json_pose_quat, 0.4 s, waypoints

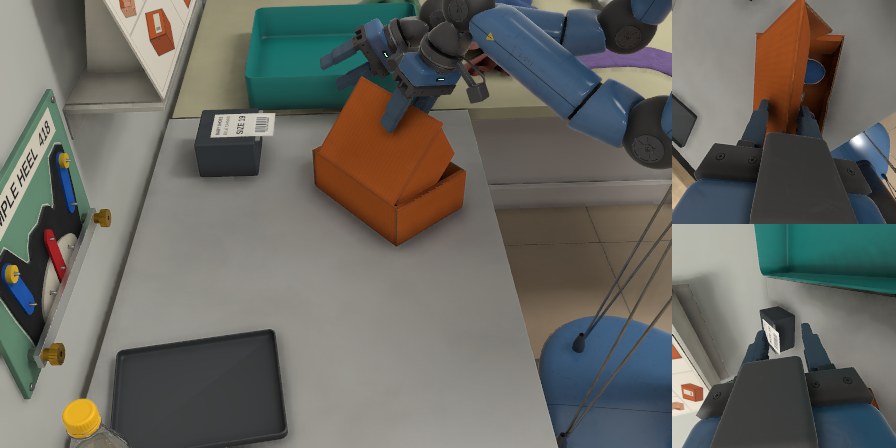R 708 -248 123, 87 8 -49, -47 -21 -86, 48. L 571 -29 160, 41 -2 -91, -71 -64 -31, 42. Base. Camera 538 1001 826, 11 -75 -65, -99 -11 -3
{"right": {"position": [0.708, -0.248, 0.123], "rotation": [0.342, -0.686, 0.525, -0.370], "gripper": 0.048}, "left": {"position": [0.571, -0.029, 0.160], "rotation": [0.082, -0.884, 0.417, -0.195], "gripper": 0.042}, "base": [0.000, 0.000, 0.000]}

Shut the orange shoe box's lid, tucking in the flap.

{"right": {"position": [0.777, -0.225, 0.107], "rotation": [0.371, -0.647, 0.576, -0.336]}, "left": {"position": [0.576, -0.035, 0.162], "rotation": [0.070, -0.909, 0.376, -0.168], "gripper": 0.036}}
